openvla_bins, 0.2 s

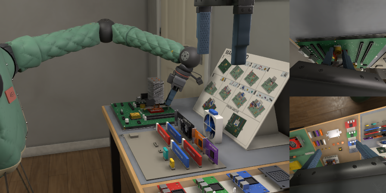R 124 -75 512, 2 96 28, -26 -26 93, 110. L 101 21 1315, -41 87 29, -9 28 -96, 29. Base. Camera 435, -2 -96 -28

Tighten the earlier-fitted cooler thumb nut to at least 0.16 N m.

128 128 128 128 128 128 255 128 119 125 128 128 128 83 128 128 128
